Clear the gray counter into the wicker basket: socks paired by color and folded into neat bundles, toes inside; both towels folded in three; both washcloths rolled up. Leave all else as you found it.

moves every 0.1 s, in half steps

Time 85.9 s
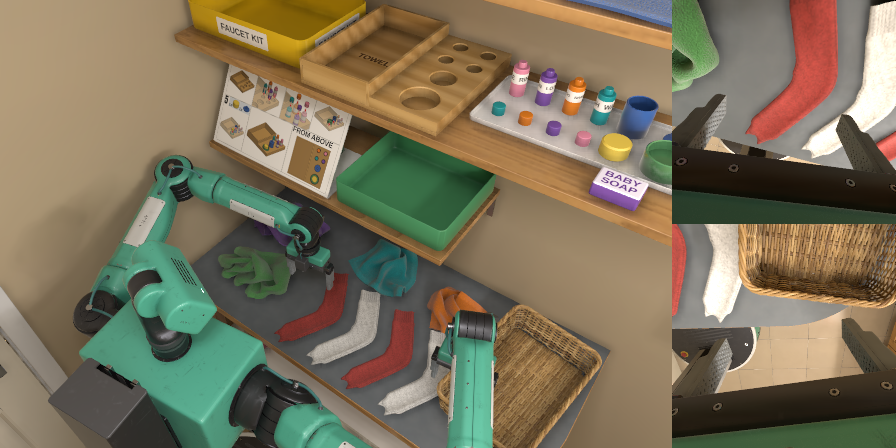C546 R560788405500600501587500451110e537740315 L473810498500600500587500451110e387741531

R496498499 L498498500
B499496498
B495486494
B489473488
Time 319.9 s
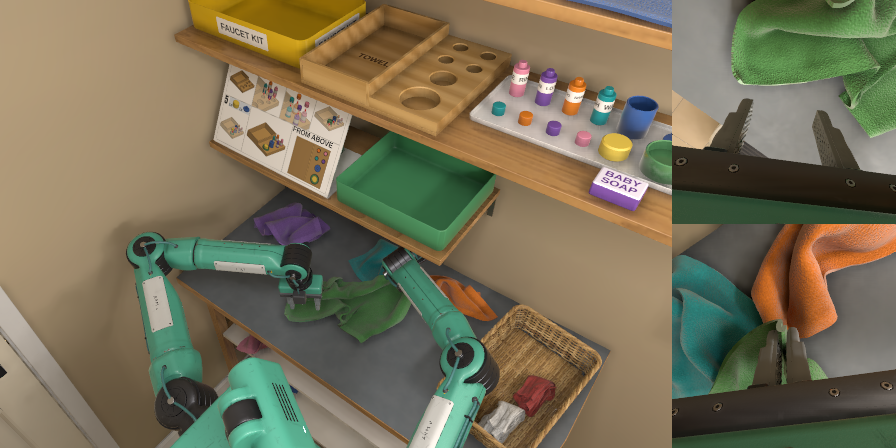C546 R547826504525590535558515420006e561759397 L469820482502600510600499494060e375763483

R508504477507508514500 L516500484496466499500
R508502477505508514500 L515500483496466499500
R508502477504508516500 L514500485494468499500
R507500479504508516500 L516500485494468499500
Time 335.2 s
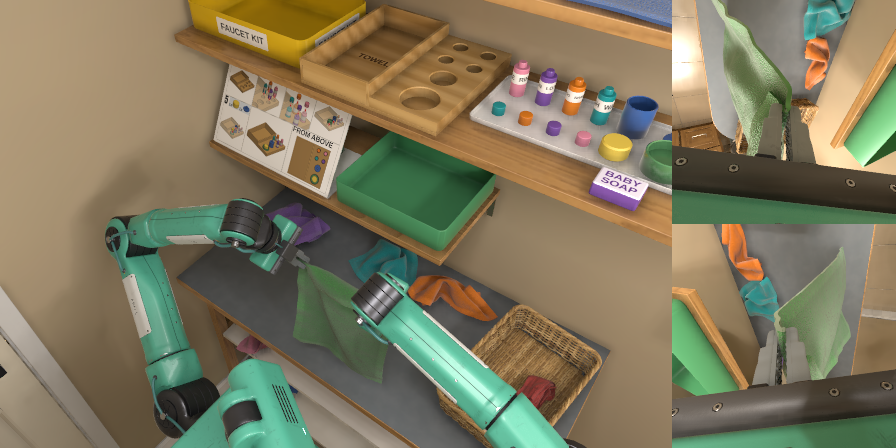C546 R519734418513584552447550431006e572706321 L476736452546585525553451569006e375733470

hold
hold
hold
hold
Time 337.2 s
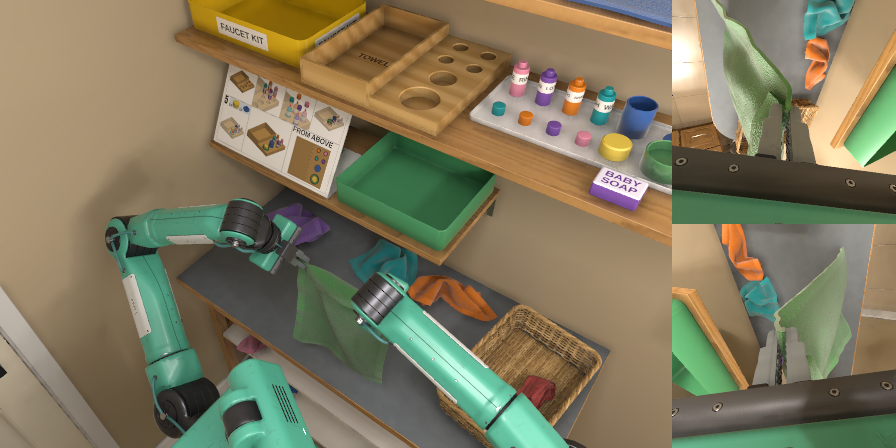C546 R519734418513584552447550431006e573706321 L476736452546585525553451569006e375733470

R506498493 L494498500
R506498493 L494498500
R504498493 L496498501
R504498493 L495498503
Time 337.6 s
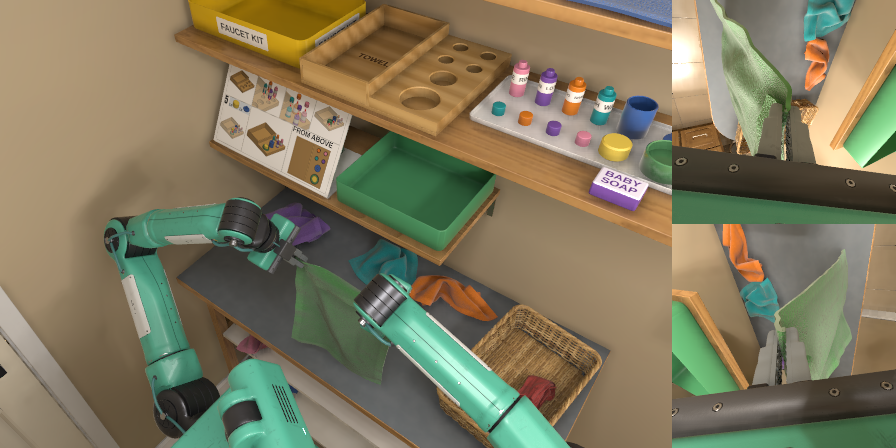C546 R520734417513584552447550431006e573707320 L475736452546585525553451569006e374734470

R506498493 L493498502
R506498493 L494498500
R499498498 L501498496
hold
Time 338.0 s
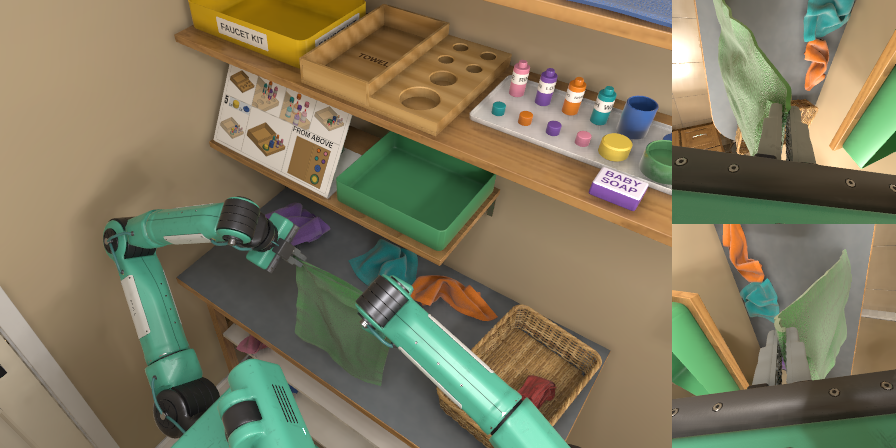C546 R520734416513584552447550431006e574707320 L475736453546585525553451569006e374734470

hold
hold
hold
hold
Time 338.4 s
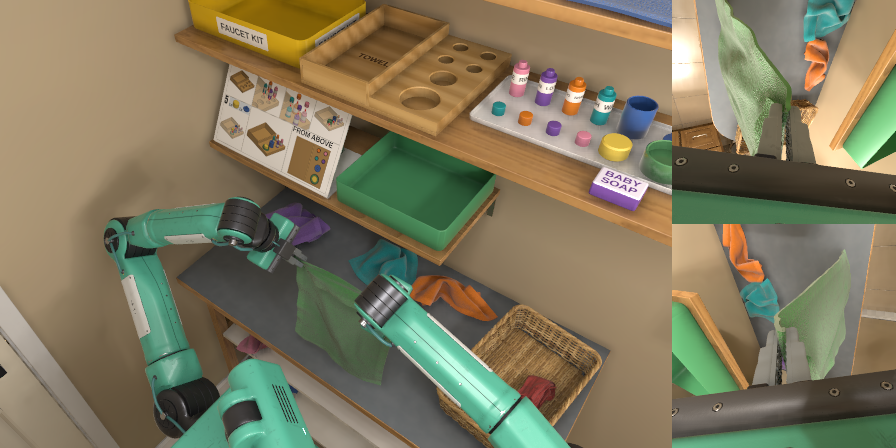C546 R520734417513584552447550431006e574707320 L475736453546585525553451569006e374734470

hold
hold
hold
hold
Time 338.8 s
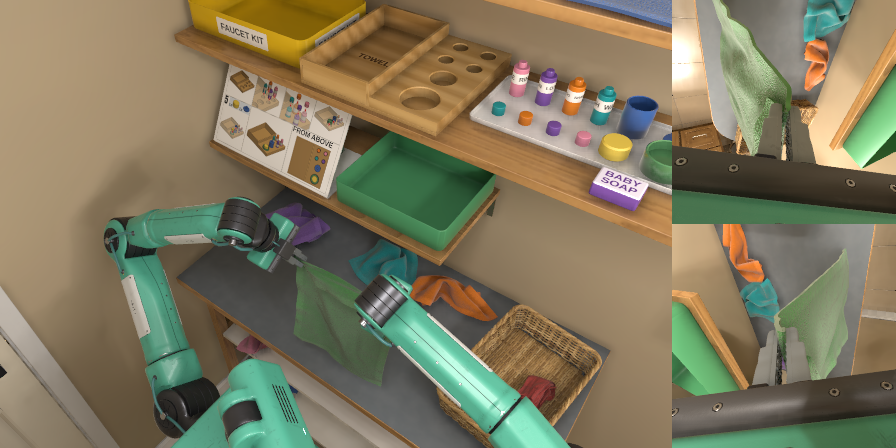C546 R520734417513584552447550431006e574707320 L475736453546585525553450569006e374734470

hold
hold
hold
hold
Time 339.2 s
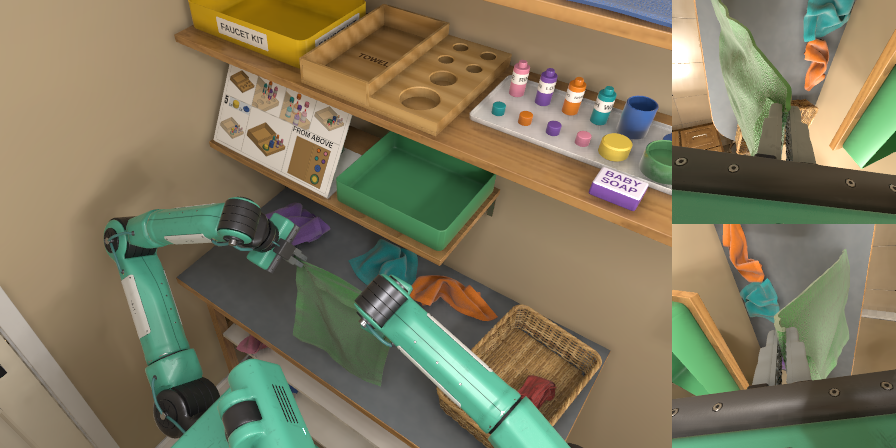C546 R520734417513584552447550431006e574707320 L475736453546585525553450569006e374734470

hold
hold
hold
hold
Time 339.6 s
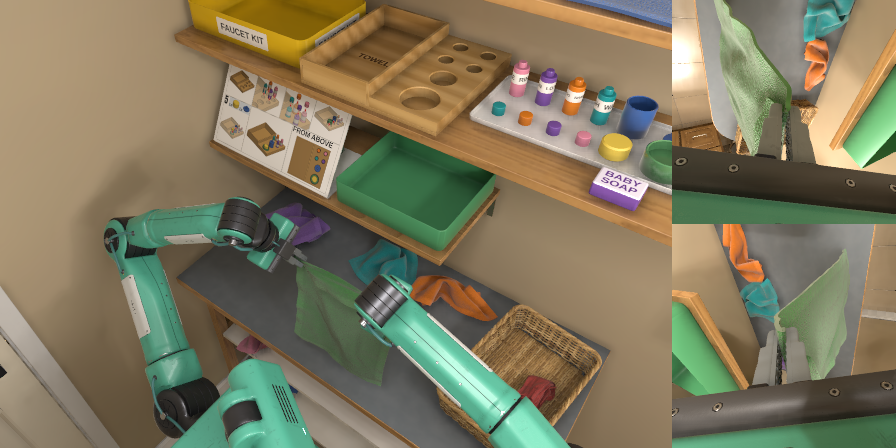C546 R520734417513584552447550431006e574707320 L475736453546585525553450569006e374734470

hold
R493500488498500501500 L491498485498500501500
R485500476495500503500 L484500473497500503500
R479500468495500503500 L478502464497500503500
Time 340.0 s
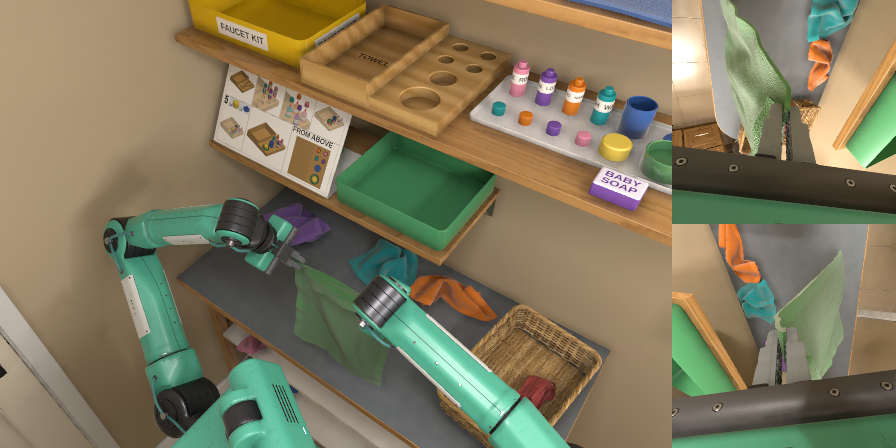C546 R519734415512586550447548430006e574707320 L473737450545586524554452569006e374734470

R476504463495500505500 L475504459495498505500
R475510461492500506500 L474508456492498506500
R475512461490500506500 L476512457492500506500
R474516463490502508500e498498493 L475514461492500506500
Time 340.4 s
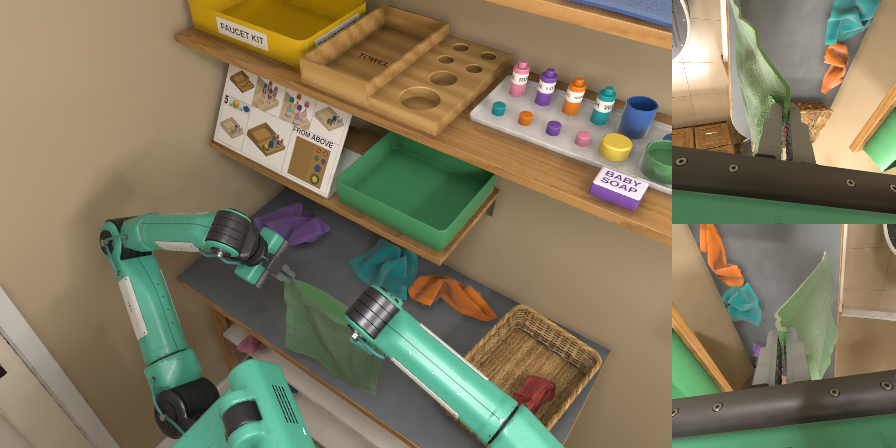C546 R513736407509588546445543428005e574707318 L468739442542589520555457572006e372733469

R476520465490500508500e500498494 L474518463490500508500
R477528469490500508500e505502497 L477528467490500508500
R480536472490500508500e508506502 L482536473490500508500
R483548477490500508500e511510505 L485548478490500508500
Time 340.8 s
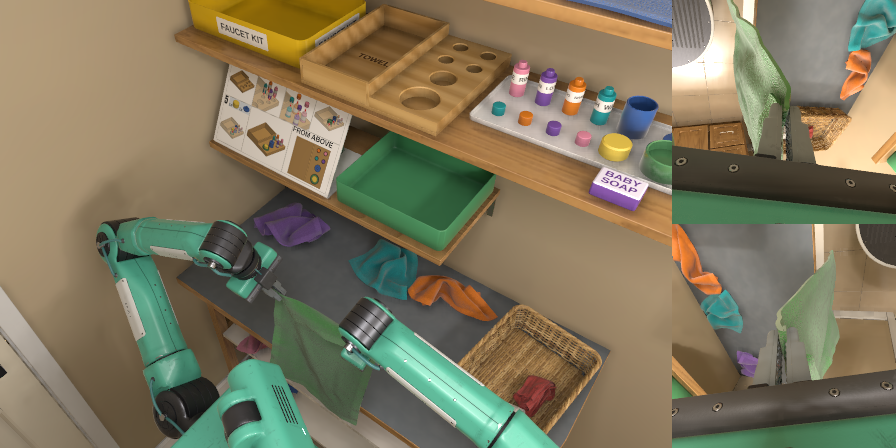C546 R508743400504592539443534425005e574707317 L463745435537592514557466575005e370734469

R487554478492500506500e513512505 L486554480492500508500
R490558483492500506500e515514508 L489558485492500506500
R493556488492500506500e514514512 L494556490493500504500e488522505
R499560498e513514514 L500558498495500503500e488522507
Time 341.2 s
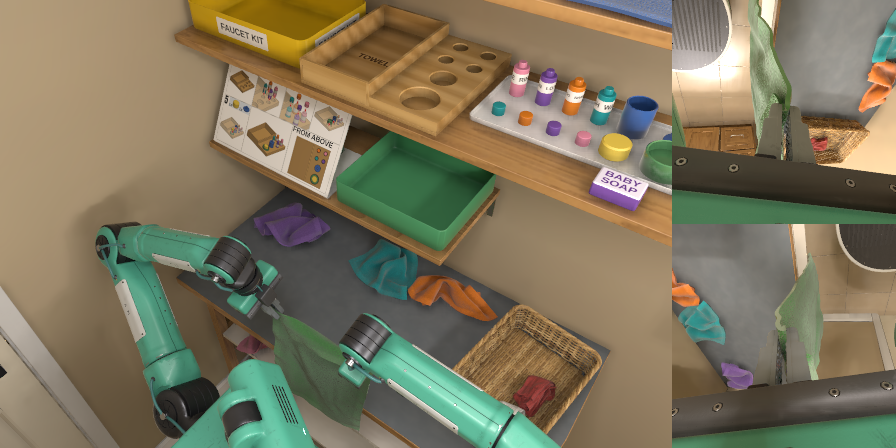C546 R506754397500594534441528424005e577709318 L461756432533594509558472576005e368739470

R503562503e513514514 L503562503
R507556506e513512514 L506556508
R510544509e511510515 L510542511
R515524516503500497500 L516522516505500497500
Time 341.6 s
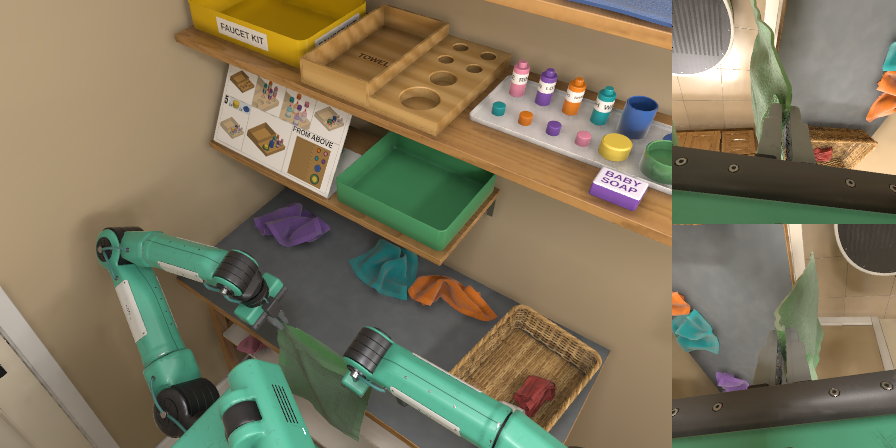C546 R508768399499594533441526423005e579712321 L462770434532594508559474577005e366744472

R521504524508500494500 L521506524508500494500
R529496534510500492500 L527496533510500492500
R535494542510500492500 L534492544510500492500
R539496549512500493500e504506509 L541492549513500491500
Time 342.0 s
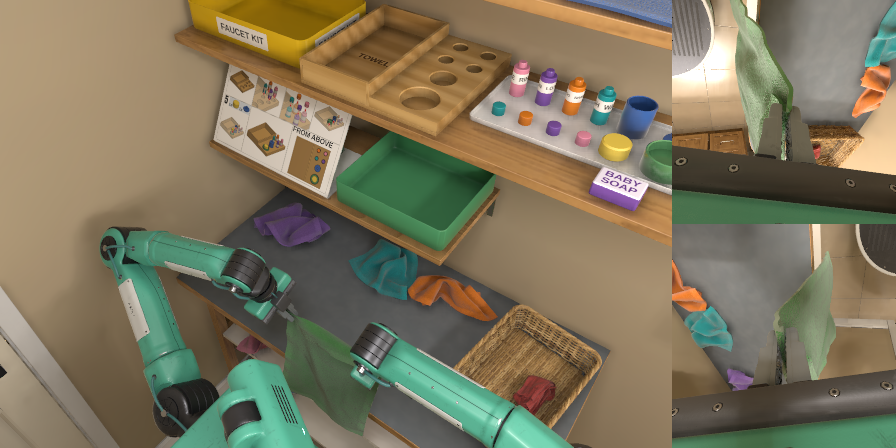C546 R512768406503592538443533425005e580713323 L467770440536592513557467575005e368745474

R541496549513500491500e502504507 L541494549513500491500
R538494547513500491500e503506511 L538494547511500490500
R536496544513500491500e505506514 L536494546511500490500
R535498542511500490500e505506514 L534496544513500491500
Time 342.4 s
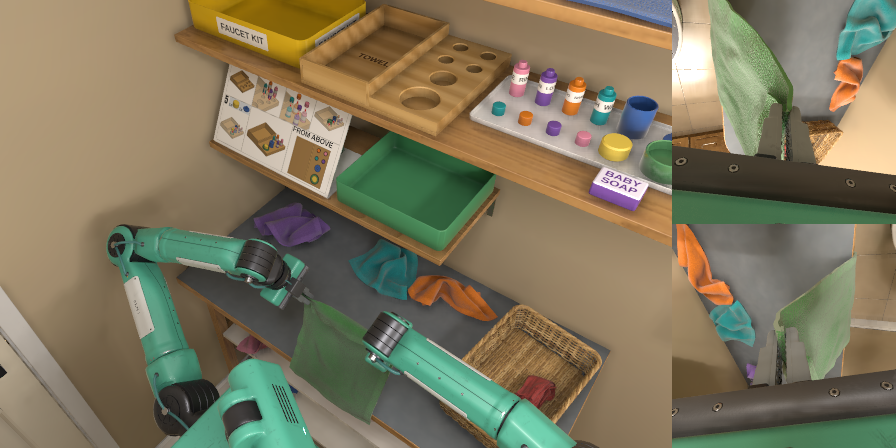C546 R521768417509589546445543428005e581714325 L476770452542589520555458572006e371746476

R535498542510500492500e503506513 L534498544512500493500
R535500542510500492500 L533500541510500492500
R534500544513500491500 L533500541511500490500
R533502541512500493500 L533498541513500491500e509502504
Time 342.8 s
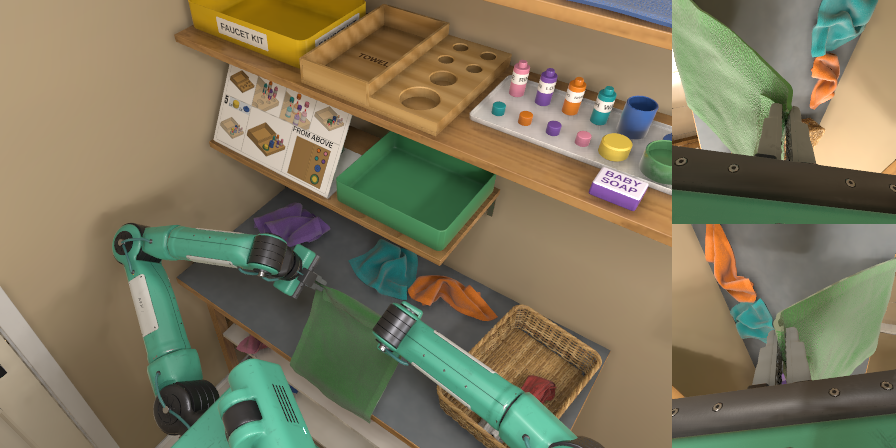C546 R530768428515584553448552432005e582715328 L485770463548583528552448568006e373748477

R530502538510500492500 L532500539510498492500
R529500532510500492500 L529500534508498492500
R526502529508500494500 L524500529508500494500
R521502524507500496500e500502508 L519500523507500496500
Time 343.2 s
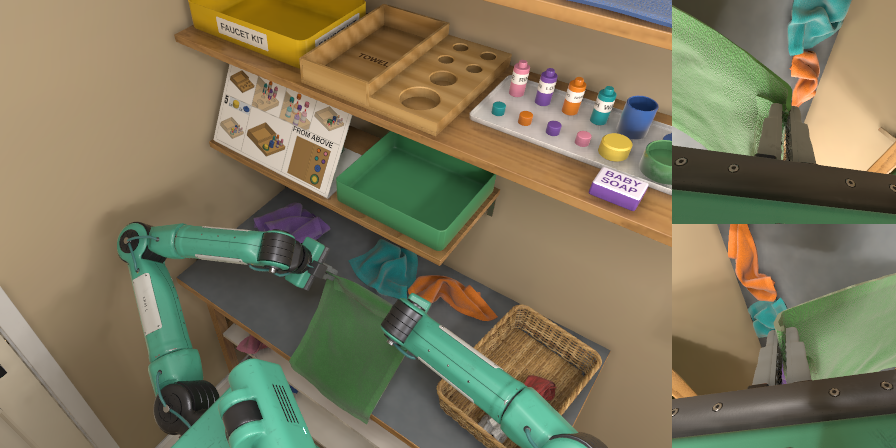C546 R536769436518579558451558435005e583717331 L490770470551579533549442565006e376749479

R516500518507500496500 L516500518507500496500
L508498508
R502498500 L502498500
hold
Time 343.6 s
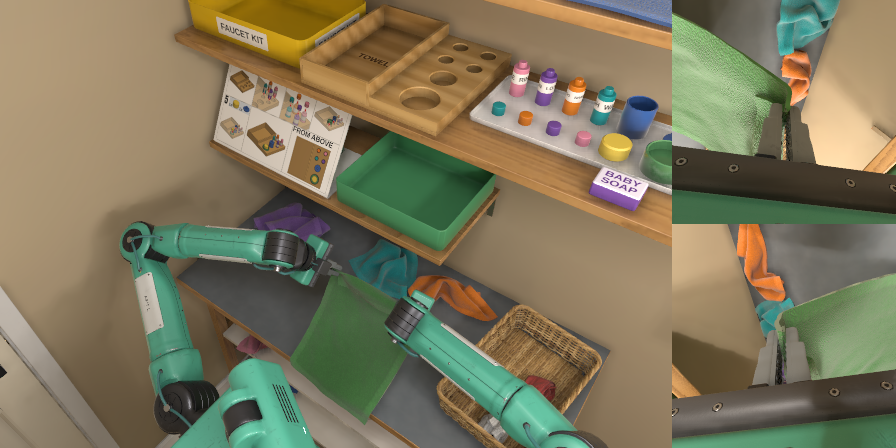C546 R538769439520577561452562437005e582717332 L493771474553577535548438563005e377749479

L499498498
hold
hold
hold
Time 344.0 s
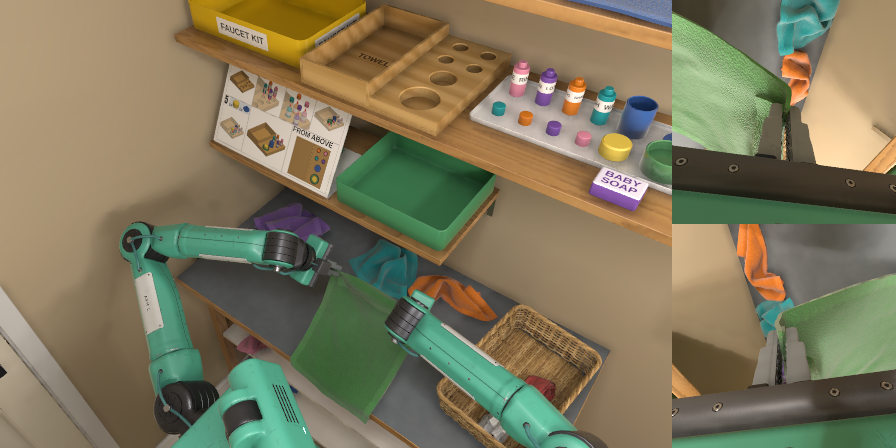C546 R538769440520577560452562437005e582717332 L493771474553577535548438563006e377749479

hold
hold
hold
hold
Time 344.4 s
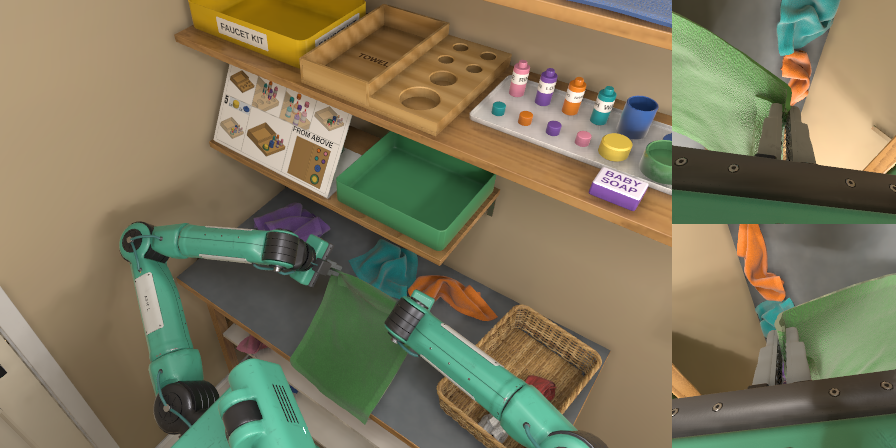C546 R538769439520577560452561437005e582717332 L493771474553577535548438563006e377749479

hold
R505502503500500498500 L505502503502500499500
R510506511503500497500 L510506511
R515512516505500497500 L514510518503500497500
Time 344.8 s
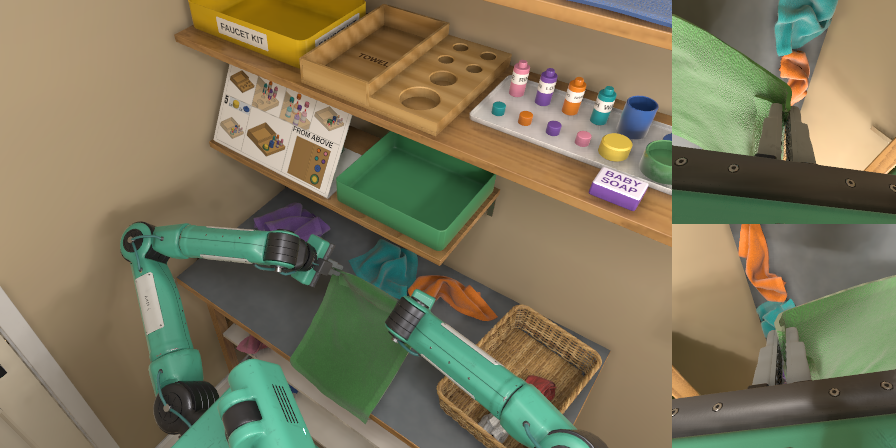C546 R539770441521577561453562438005e583718333 L494772475553576536547438562006e377750480

R518514519505500497500 L517514521505500495500
R519516523507500496500 L521516524507500496500
R520518526508500494500 L522516526507500496500
R522520526508500494500 L522518528508500494500e511508505
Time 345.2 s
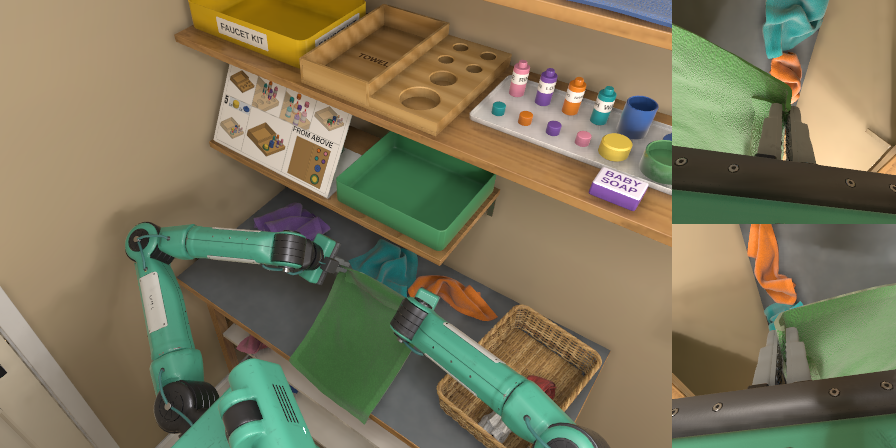C546 R544774446523573564455566441005e584720336 L498776481556573539546434559005e379752481

R524522527507500496500 L522520528508500494500e509506504
R522520526507500496500 L522520526508500494500
R522520526507500496500 L522520526505500495500
R522522526508500494500e503512519 L522520526505500495500
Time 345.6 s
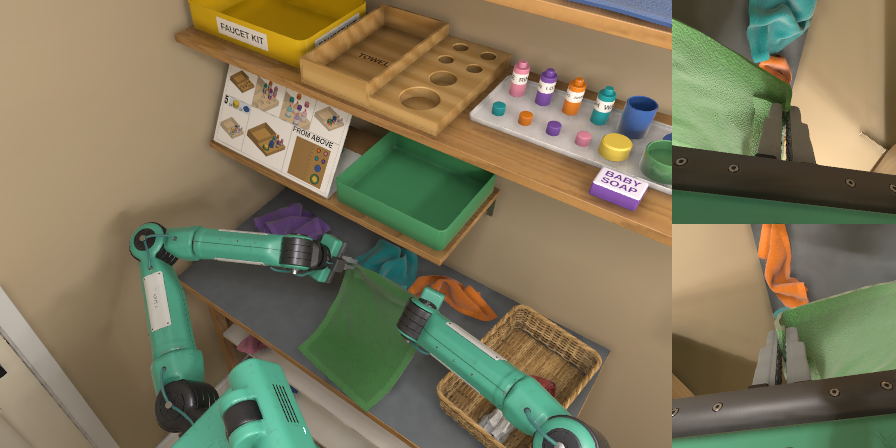C546 R548778452525570567457570443005e585723340 L503780487558569542543430556005e381754482

R521522524505500495500e501510521 L520522526507500496500
R519524523505500497500 L518522525505500495500
R521524524505500497500 L520522526503500497500
R521524524 L521524524
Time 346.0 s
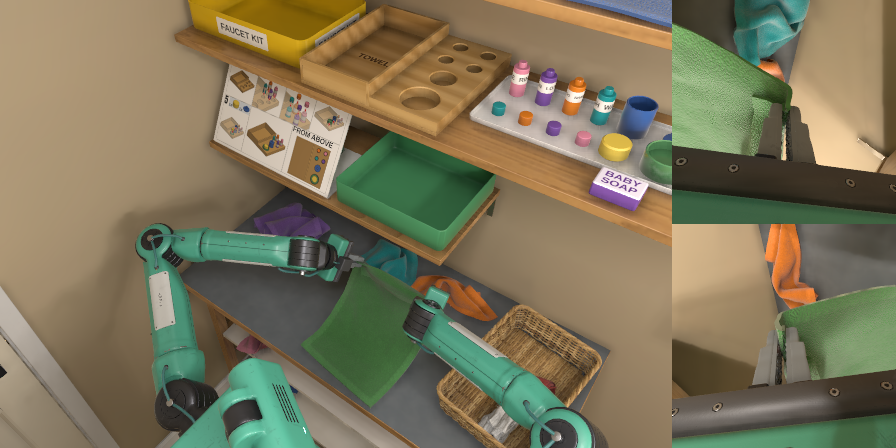C546 R553784459527566570459574446005e586726344 L508786494561566544541426554005e383757484

R521526522502500499500 L521526524502500499500
R519526521 L519524523505498497500
R519526523503500497500 L519526523
R519526523e500518523 L519526523502500499500
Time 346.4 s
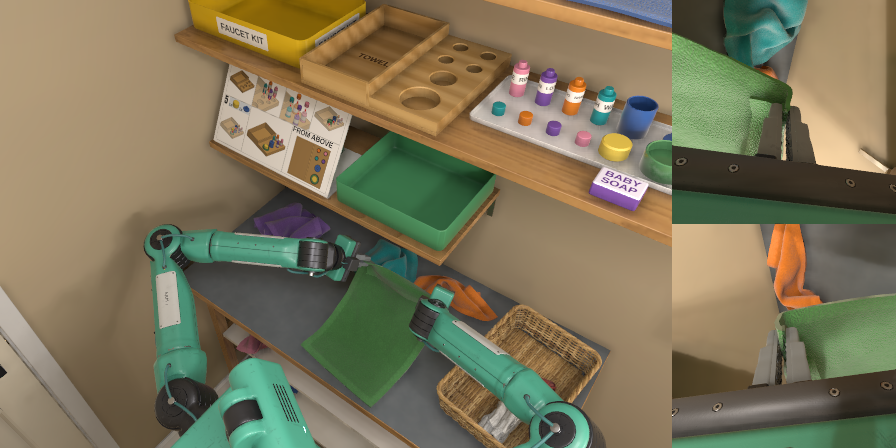C546 R557790464528565571459575447005e588731348 L512792499561565546540425553005e387760486

R517526521502500499500e501518521 L519526523502500499500
R517528521502500499500e505520522 L519524523503500497500
R519528521 L519526523503500497500
R519528521502500499500 L517528521
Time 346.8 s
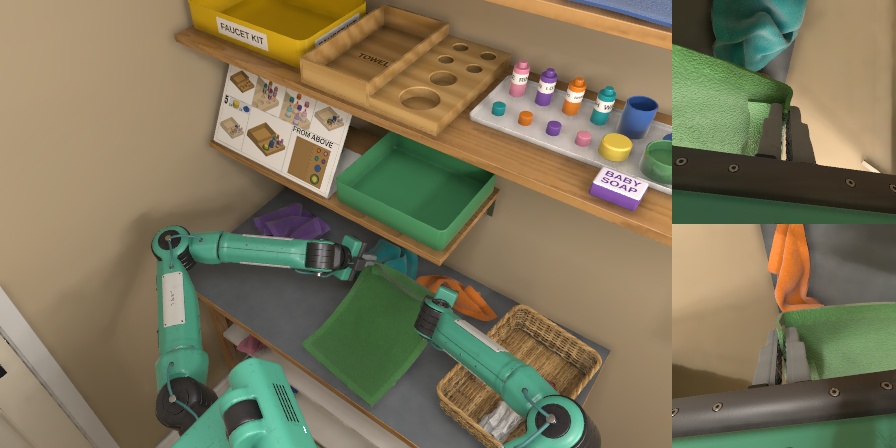C546 R562797471529564571461576448005e588734353 L517799505562563547539424552005e390763487

R517530521 L516530520
R516530518 L517528521
R518528519 L517528521e521510505
R516526516 L516524518e517508504
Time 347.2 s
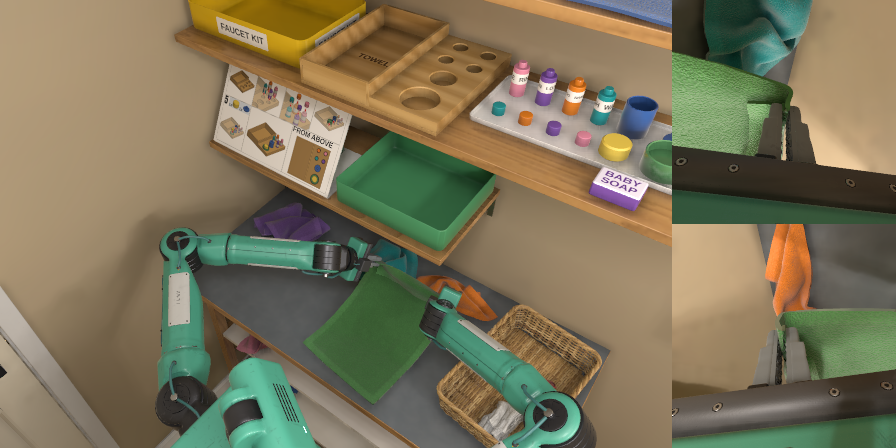C546 R566804476529563572461576448005e589740357 L521806510562563547539424551005e393766489

R513522514 L513522516e516508504
R510518511 L510518511
R508514508 L506514508
R503508503 L503506503
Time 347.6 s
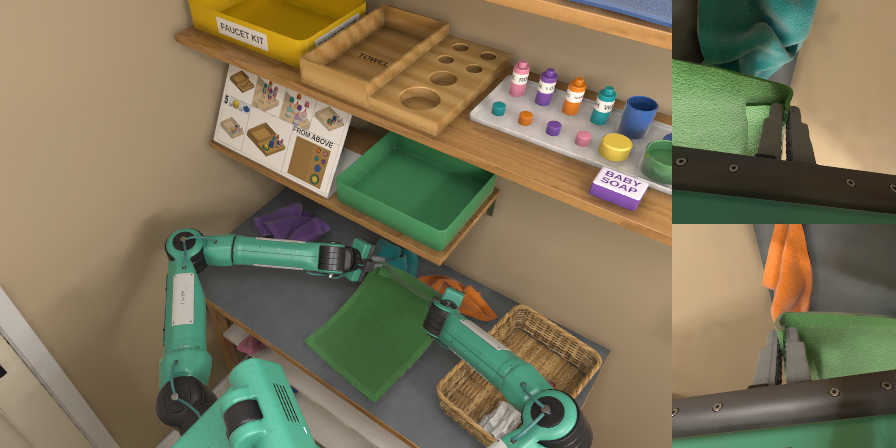C546 R568808479529563572461576449005e589743359 L523810513562563547539424552005e396768489

hold
hold
hold
L500498498
hold
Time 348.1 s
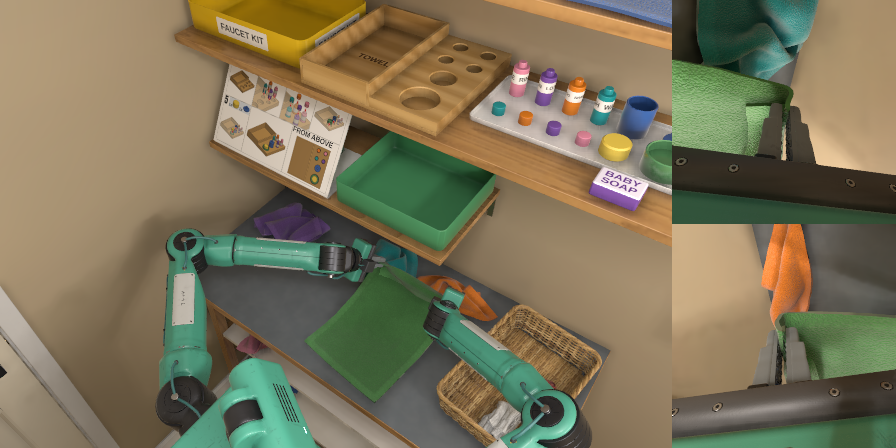C546 R569809479529563572461576449005e589743359 L523811514562563547539424551005e396768489

hold
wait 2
R492500490500502500500 L495500495500502502500
R484502484497504503500e493492504 L490502491497504503500
R477504478495506505500 L484504488495506505500
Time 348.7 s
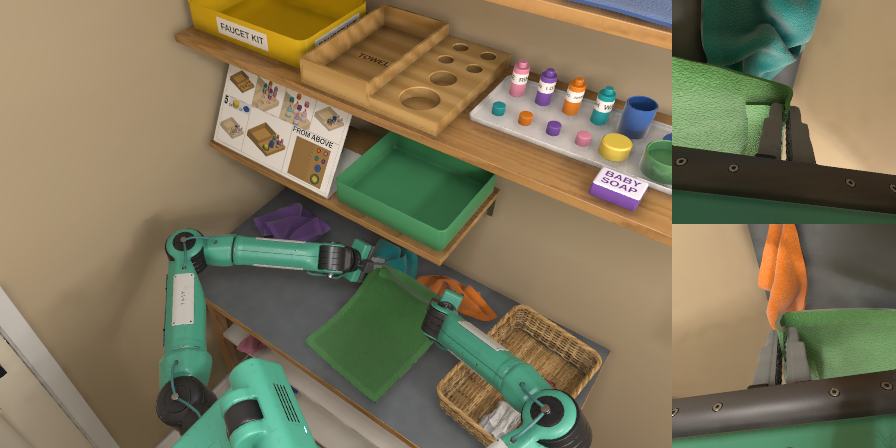C546 R568810478529564571460576449005e589742360 L523811513562564546540424552005e395768489

R471506474495508505500 L481508485495508505500
R468510471492510506500 L481512485494510507500
R468512469492510508500 L481514485492510508500
R468512471492510508500 L481514485489510510500
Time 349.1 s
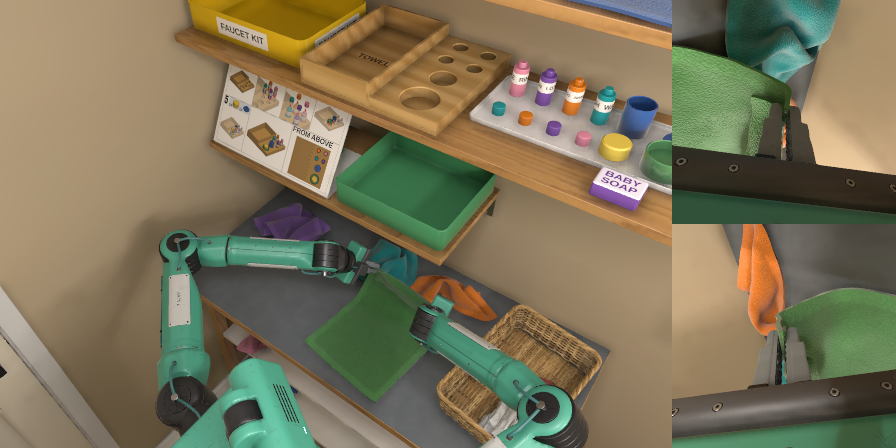C546 R560812472530570565452570447005e588741361 L518814510561570537548430553005e391768488

R470514472489510510500 L481514485489510512500
R471518474484508516500e491496512 L481518487485508517500
R469520476478506523500e495502511 L479522486480508522500
R471522476477508525500e499512512 L479522484477508525500
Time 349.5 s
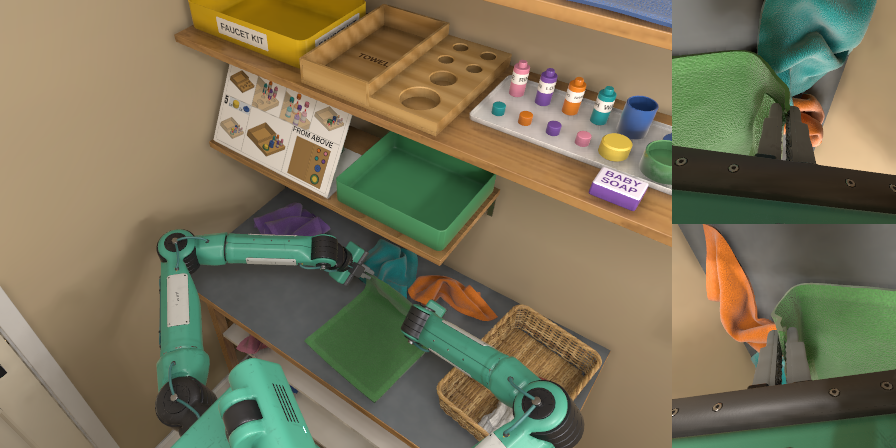C546 R554816467525580554441557443005e586740362 L514819508554580525559442557005e391767488

R472522479477508525500 L481520485477506525500
R474520479477506525500 L483520485477506525500
R474518479477506525500 L485518486477506525500e536494505
R479516478477506525500 L489516487477506525500e542492504
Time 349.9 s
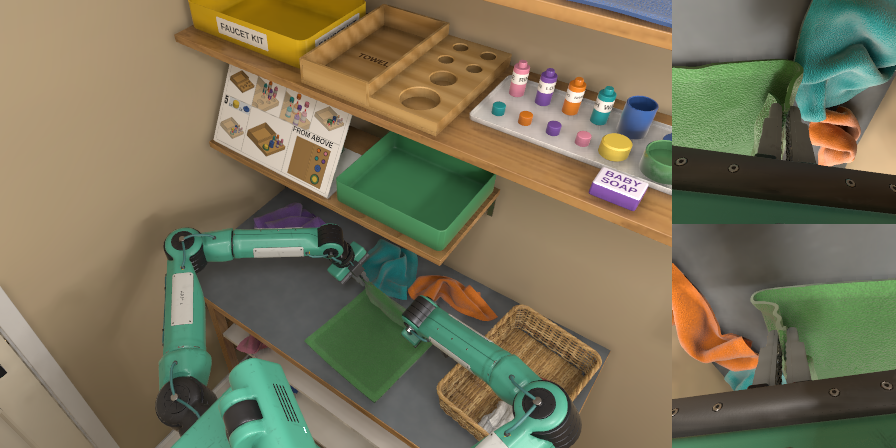C546 R548821463513591540431537439005e587744364 L510823505541591510569462561006e396766489

R482514481477504525500 L491512487477506525500
R486512482479504526500 L492508490479504528500
R485508484479504526500 L492508490479504528500
R485506484479504528500 L494508490479504526500
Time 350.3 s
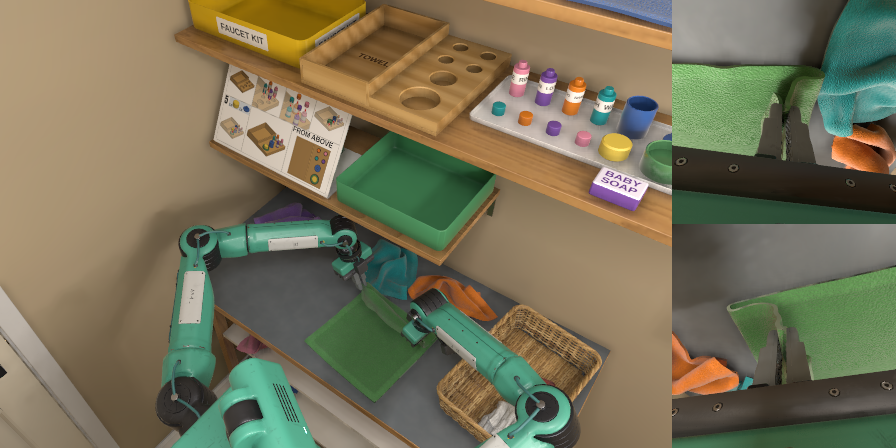C546 R544824459494597522423510437005e589751366 L508826503520598490577491563006e406766490

R487506484479506528500 L494506490479504526500
R489506487479504526500 L494504490479504528500
R492504490479502526500 L494502490479504528500
R494504492479502528500 L496502493479502528500
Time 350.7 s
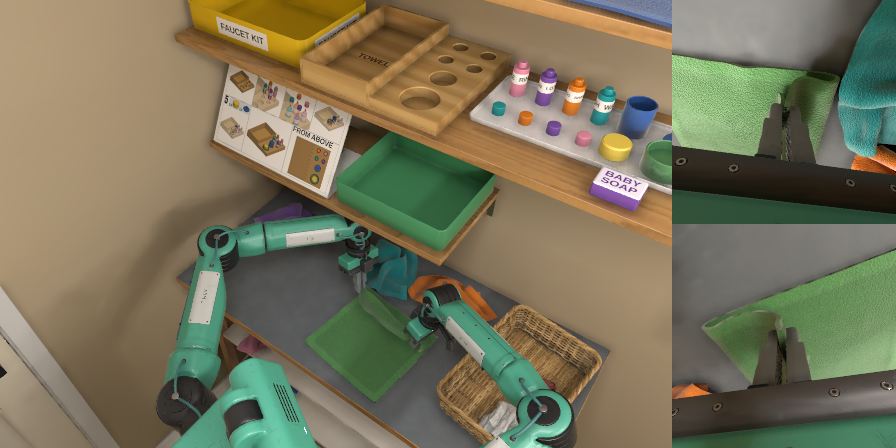C546 R542826456474596506422483440005e591759367 L507828502499596473578517560005e417767490

R495502495479502528500 L497502495481502526500
R497502495482500524500e495530521 L497500495482500524500
R499500496484500521500 L497500497484500523500
R499498498487500517500 L497500497487500519500
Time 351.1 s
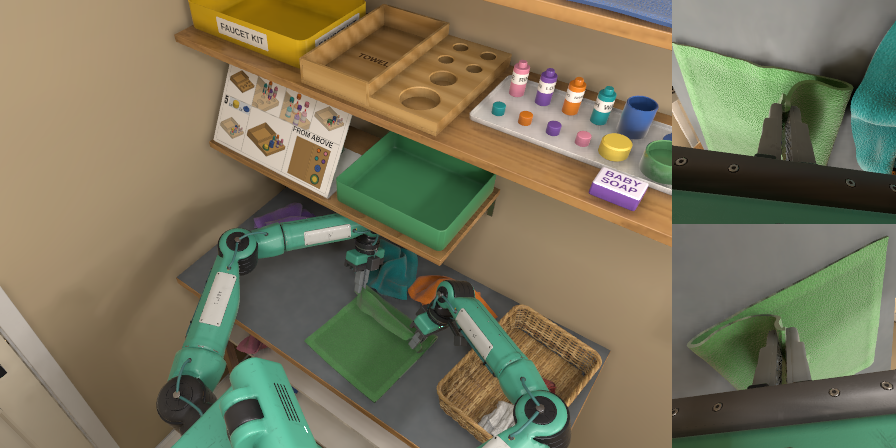C546 R541826456457590493427461444006e591765370 L506828501482590460573539556005e429769489

R499500498490500514500 L499498498490500514500
R499500498494500509500 L499498498494500507500
R499498498
L499498498
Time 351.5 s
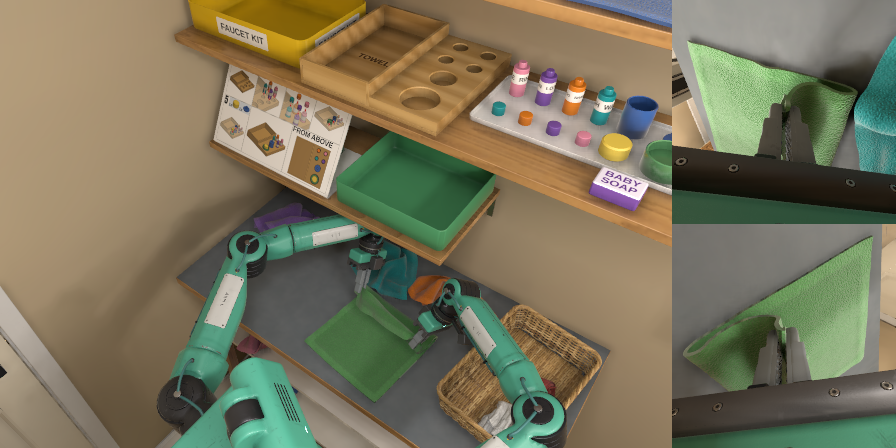C546 R541826456451586489430453446006e590768372 L506828501476586455570547554005e434770488

hold
hold
R490490489495500505500 L491490487497500505500
R481484479491500510500 L481484479493500511500
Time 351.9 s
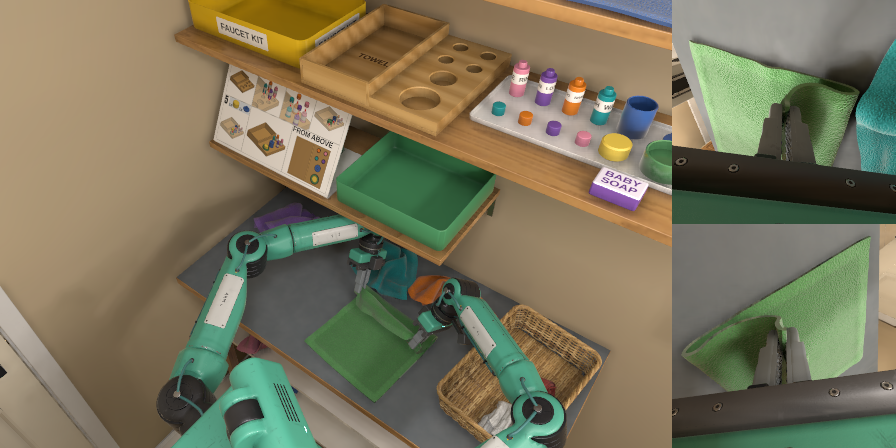C546 R541826456450586488430452446006e590768372 L506828501476586455570547554005e433770488

R479484476490500514500 L479484478488500514500e513498497
R484492482488500516500 L482492481487502517500e527496492
R494510492491500512500 L494508490491502512500e533496490
R502524500 L502522500497500505500e529506493
